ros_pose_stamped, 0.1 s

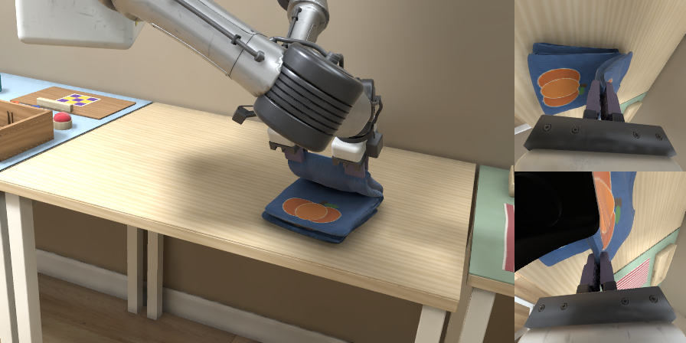R 500 -78 915, 27 42 -87, 47 73 50, 6. L 393 -11 914, 27 42 -86, 46 73 50, 7. Base. Camera 198 -1104 1325, 10 92 -38, 99 -8 8
right_pose: {position: {x: 0.4997, y: -0.0785, z: 0.9148}, orientation: {x: 0.270, y: 0.928, z: 0.246, w: 0.072}}
right_gripper: {position: 0.0060}
left_pose: {position: {x: 0.3932, y: -0.0108, z: 0.9145}, orientation: {x: 0.270, y: 0.927, z: 0.250, w: 0.075}}
left_gripper: {position: 0.0068}
base: {forward: 0.0000, left: 0.0000, turn_left: 0.000}

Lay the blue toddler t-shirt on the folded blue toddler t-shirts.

right_pose: {position: {x: 0.4925, y: -0.0894, z: 0.9024}, orientation: {x: 0.268, y: 0.920, z: 0.274, w: 0.079}}
right_gripper: {position: 0.0042}
left_pose: {position: {x: 0.3859, y: -0.0217, z: 0.9032}, orientation: {x: 0.268, y: 0.920, z: 0.273, w: 0.083}}
left_gripper: {position: 0.0056}
base: {forward: -0.0001, left: 0.0000, turn_left: 0.000}
